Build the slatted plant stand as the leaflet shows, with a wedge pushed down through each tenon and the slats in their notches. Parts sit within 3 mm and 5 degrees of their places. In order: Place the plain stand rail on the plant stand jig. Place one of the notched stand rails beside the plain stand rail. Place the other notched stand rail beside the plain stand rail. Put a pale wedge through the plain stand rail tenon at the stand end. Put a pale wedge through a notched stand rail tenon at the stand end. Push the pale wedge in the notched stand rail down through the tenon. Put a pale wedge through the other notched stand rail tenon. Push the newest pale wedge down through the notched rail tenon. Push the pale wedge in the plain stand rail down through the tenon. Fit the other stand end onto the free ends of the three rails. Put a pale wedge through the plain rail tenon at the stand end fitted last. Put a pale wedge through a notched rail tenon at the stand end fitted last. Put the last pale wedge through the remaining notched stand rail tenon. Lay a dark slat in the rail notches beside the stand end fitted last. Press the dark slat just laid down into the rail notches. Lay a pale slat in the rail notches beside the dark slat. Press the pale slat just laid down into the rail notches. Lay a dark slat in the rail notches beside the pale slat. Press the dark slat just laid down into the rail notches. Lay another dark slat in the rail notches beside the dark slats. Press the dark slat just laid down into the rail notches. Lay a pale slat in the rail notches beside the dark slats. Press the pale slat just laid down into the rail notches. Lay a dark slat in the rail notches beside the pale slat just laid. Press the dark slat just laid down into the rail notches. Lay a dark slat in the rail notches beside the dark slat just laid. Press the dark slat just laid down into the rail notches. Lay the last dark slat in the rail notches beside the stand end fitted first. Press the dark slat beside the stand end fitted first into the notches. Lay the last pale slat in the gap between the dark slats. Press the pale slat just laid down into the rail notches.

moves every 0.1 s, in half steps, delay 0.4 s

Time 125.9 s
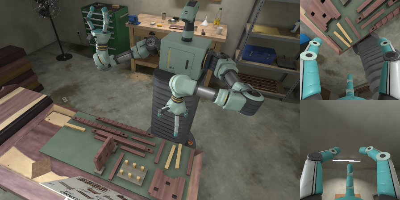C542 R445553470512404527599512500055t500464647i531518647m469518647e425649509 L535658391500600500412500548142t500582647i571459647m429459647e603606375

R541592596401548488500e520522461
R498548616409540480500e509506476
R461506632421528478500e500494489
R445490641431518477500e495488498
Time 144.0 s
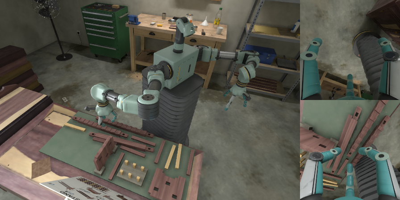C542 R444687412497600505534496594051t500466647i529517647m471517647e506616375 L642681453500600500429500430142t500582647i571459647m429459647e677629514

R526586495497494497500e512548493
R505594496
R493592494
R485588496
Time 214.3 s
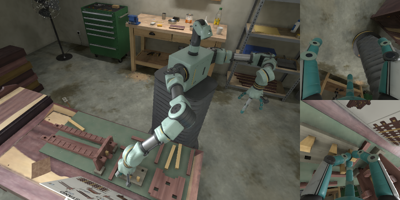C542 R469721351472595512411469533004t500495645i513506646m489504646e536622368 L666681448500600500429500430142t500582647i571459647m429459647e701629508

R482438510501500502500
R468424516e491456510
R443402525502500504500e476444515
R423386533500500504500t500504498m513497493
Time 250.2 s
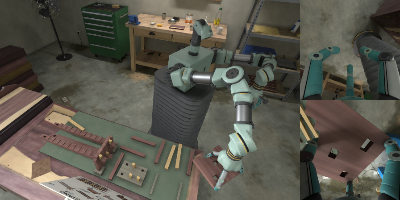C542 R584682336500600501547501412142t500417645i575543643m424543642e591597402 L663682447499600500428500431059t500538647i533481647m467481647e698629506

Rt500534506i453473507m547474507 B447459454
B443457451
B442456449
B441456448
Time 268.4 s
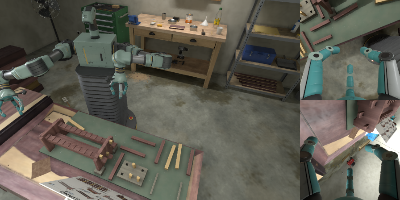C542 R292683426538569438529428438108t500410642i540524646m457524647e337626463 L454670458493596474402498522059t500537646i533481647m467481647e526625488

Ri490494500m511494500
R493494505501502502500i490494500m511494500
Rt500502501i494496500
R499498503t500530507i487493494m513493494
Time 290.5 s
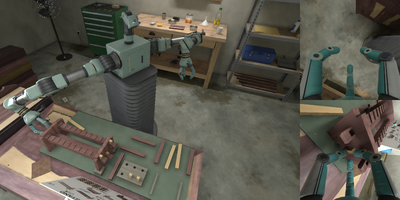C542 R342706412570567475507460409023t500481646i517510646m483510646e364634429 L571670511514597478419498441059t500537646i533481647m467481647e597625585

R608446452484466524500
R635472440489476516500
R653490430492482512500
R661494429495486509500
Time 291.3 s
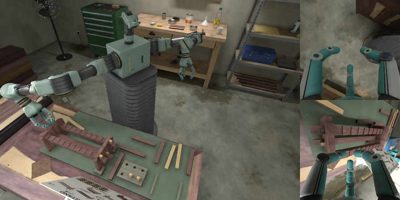C542 R366683400553584487558453434023t500481646i517510646m483510646e406616407 L572670511514597478419499441059t500537646i533481647m467481647e597625585

R664494425492486508500
R664494425494486507500
R662496426495488509500
R662496426493488509500
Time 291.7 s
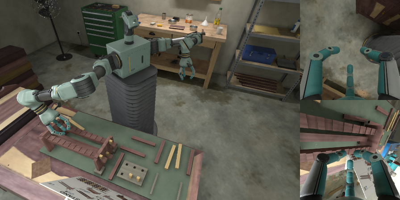C542 R393683388549586488565454439023t500481646i517510646m483510646e435614405 L572670511514597478419498441059t500537646i533481647m467481647e597625585

R662496426493488509500
R662498426492486508500
R658504428492486508500
R651516431493486509500
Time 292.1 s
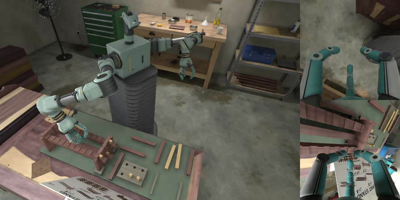C542 R420682375546588489572456446023t500481646i517510646m483510646e459614409 L572670511514597478419498441059t500537646i533481647m467481647e597625585

R638542436491488510500
R625568442491486510500
R608598452491486510500
R591612459491486510500
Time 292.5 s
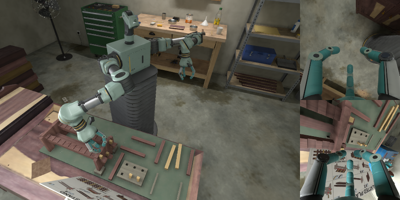C542 R447683363542590489578458453023t500481646i517510646m483510646e475617416 L572670511514597478419498441059t500537646i533481647m467481647e597625585

R569608468492488508500
R549592477493492505500
R527566486
R511544495498498501500
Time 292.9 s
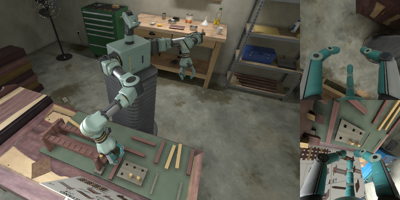C542 R468695353537592488584462462023t500481646i517510646m483510646e483631419 L572670512514597478419498441059t500537646i533481647m467481647e597625585

R502522499
hold
hold
hold
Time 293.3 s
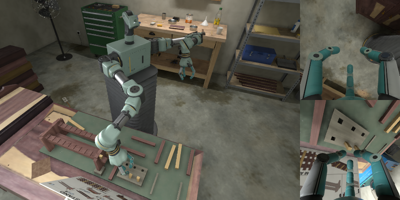C542 R476710349534593487587464467023t500481646i517510646m483510646e484641420 L572670511514597478419498441059t500537646i533481647m467481647e597625585

hold
hold
R496498502
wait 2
R500508500502500510500
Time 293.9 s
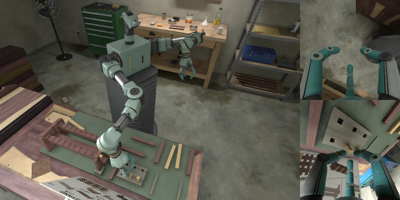C542 R476712349534593487587464467023t500481646i517510646m483510646e484643420 L572670512514597478419498441059t500537646i533481647m467481647e597625585

R504520498503500518500
R506532499505500522500
R506536499506500519500
R503532501
R500526500
R496514502
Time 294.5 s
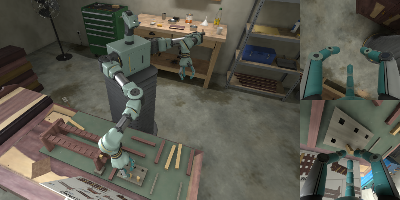C542 R477715349527596489590471466023t500481646i517510646m483510646e484645420 L572670512514597478419498441059t500537646i533481647m467481647e597625585

hold
hold
Rt500504500i497498500m503498500
Ri496498500m504498500
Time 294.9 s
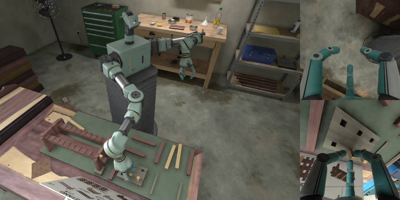C542 R477720349522597491591476466023t500481646i517510646m483510646e484649420 L572670511514597478419498441059t500537646i533481647m467481647e597625585

Rt500505500i496498500m504497500
Rt500505500i496497500m504497500
Rt500504500i496497500m504497500
Rt500505500i501500500m500501500
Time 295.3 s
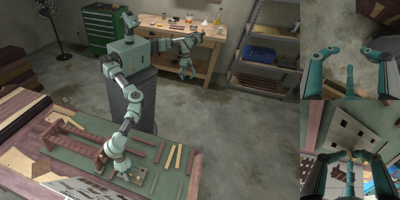C542 R477721349522597491591476466017t500484646i515509647m485509646e484649420 L572670512514597478419498441059t500537646i533481647m467481647e597625585

Rt500505500i501501499m500501499
Rt500505500
Rt500505500
Rt500501499i496498499m504498499
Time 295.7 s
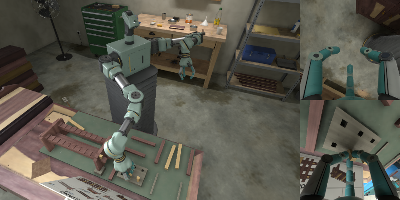C542 R477720349522597491591476466010t500489646i513506647m487506647e484649420 L572670512514597478419498441059t500537646i533481647m467481647e597625585

Rt500503497i491496496m508496496
Rt500505496i488494494m512493494
hold
Rm510496495
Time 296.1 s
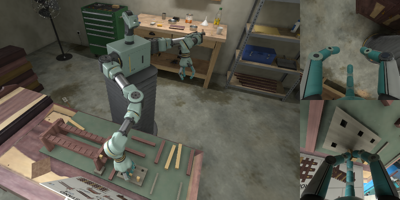C542 R477720349522597491591476466007t500495646i514507646m487507646e484649420 L572670512514597478419498441059t500537646i533481647m467481647e597625585

hold
hold
R498480501
R498464501
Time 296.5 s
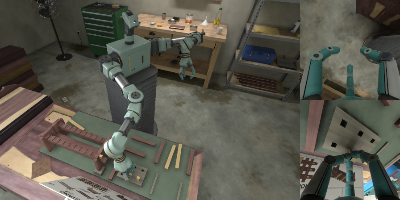C542 R477720349522597491591476466004t500495645i512505646m489505646e484649420 L572670512514597478419498441059t500537646i533481647m467481647e597625585

R498450501
R493450505
R484440509
R472428512
R457400516
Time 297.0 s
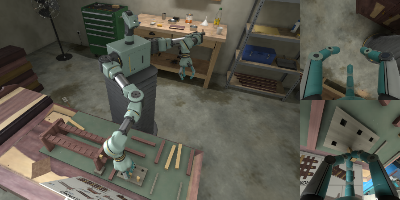C542 R477716348522597491591476466004t500495645i512505646m489505646e484647420 L572670511514597478419498441059t500537646i533481647m467481647e597625585

R444378522499500498500
R431366527
R420370532498500496500
R407388538
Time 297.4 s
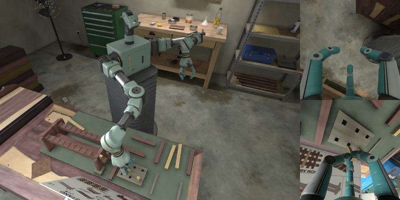C542 R474706350522597490591476466004t500495645i512505646m489505646e485639421 L572670511514597478419498441059t500537646i533481647m467481647e597625585

R394410541500500496500m511497495
R377438549500500496500
R364460552499500494500
R349478559
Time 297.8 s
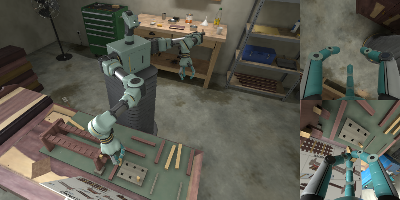C542 R462684354524596489590474466004t500495645i512505646m489505646e484625421 L572670512514597478419498441059t500537646i533481647m467481647e597625585

R341490560499498494500
R336496564498498494500
R334498565498498494500
R334498565498500494500
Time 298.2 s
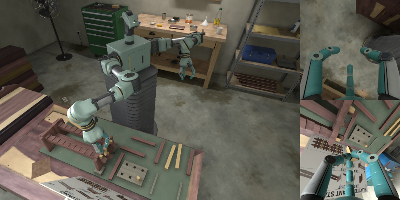C542 R440676362527596488589471466004t500495645i512505646m489505646e476618416 L572670512514597478419498441059t500537646i533481647m467481647e597625585

R334498565499500494500t500504498
R334498565499500494500
R334498565
R334498565498500496500
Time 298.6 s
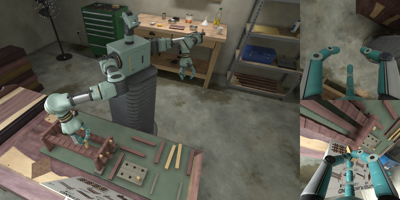C542 R413676372530595487589467467004t500495645i512505646m489505646e459616409 L572670511514597478419498441059t500537646i533481647m467481647e597625585

R334496565498500494500
R335498567498500494500i489496495
R337498566498500494500
R344498563498500494500
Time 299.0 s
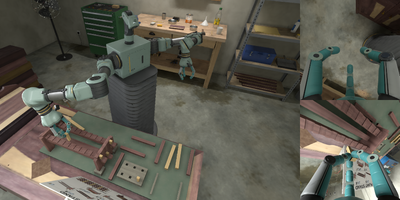C542 R386676383533593487588464467004t500495645i512505646m489505646e434616404 L572670511514597478419498441059t500537646i533481647m467481647e597625585

R357500557
R387512546497500497500
R419528535497500499500
R457548521
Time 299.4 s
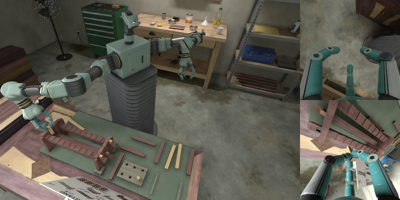C542 R359676393537592486586461468004t500495645i512505646m489505646e406616407 L571670511514597478419498441059t500537646i533481647m467481647e597625585

R481560511
R495556504m511497494
R499542503500500500500
hold
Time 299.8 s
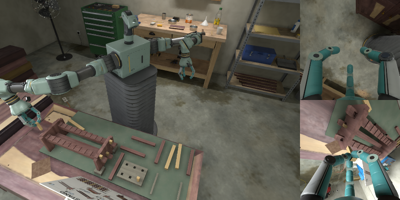C542 R343680399539591485586459469004t500495645i512505646m489505646e389620413 L571670511514597478419498441059t500537646i533481647m467481647e597625585

Rm511498495
hold
hold
R501498502t500503498
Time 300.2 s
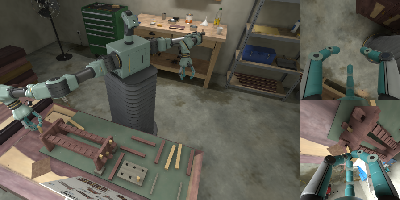C542 R342688399539591485586459469004t500495645i512505646m489505645e388625413 L572670511514597478419498441059t500537646i533481647m467481647e597625585

hold
hold
Ri488497494
hold
hold
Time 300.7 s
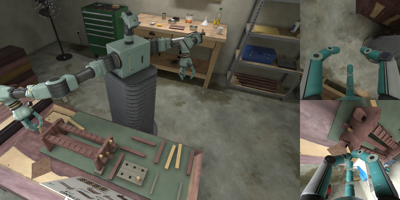C542 R342688399539591485586459469004t500495645i512505646m489506646e388625413 L572670511514597478419498441059t500537646i533481647m467481647e597625585

hold
R501498502
R502502499503502501500
R504506498505502502500
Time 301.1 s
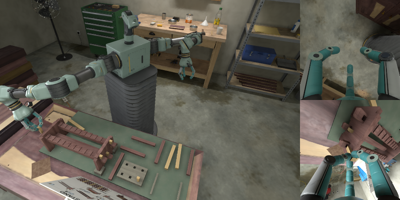C542 R342689399539591485586459469004t500495645i512505646m489506646e388625413 L572670511514597478419498441059t500537646i533481647m467481647e597625585

R506506498506504504500
R506506498
R506506498503502503500
R504508498t500503499
R501506502m511497494
R501506502
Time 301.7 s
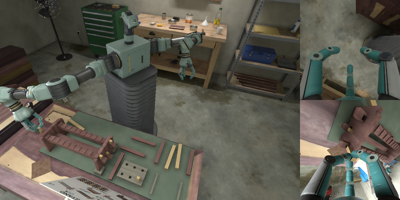C542 R343690399537592487586461466004t500495645i512505646m489506646e390626412 L572670511514597478419498441059t500537646i533481647m467481647e597625585

R499506503
R501506502
hold
hold
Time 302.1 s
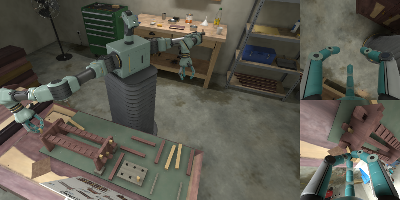C542 R343692398536592488586462466004t500495645i512505646m489506646e391627411 L572670511514597478419498441059t500537646i533481647m467481647e597625585

hold
hold
hold
R502496504
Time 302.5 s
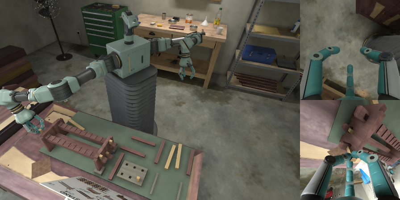C542 R343693398536592488586462465004t500495645i512505646m489506645e391628411 L572670511514597478419498441059t500537646i533481647m467481647e597625585

hold
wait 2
R502504504
R502512504
R501520502500502500500
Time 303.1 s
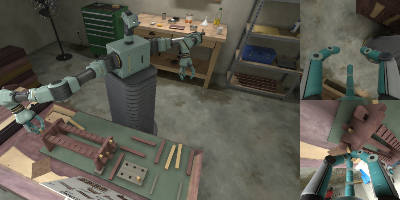C542 R344693398536592488586462465004t500495645i512505646m489506645e391628411 L572670511514597478419498441059t500537646i533481647m467481647e597625585

R501524502
R501524502
R501520502
R501516502
R501512502
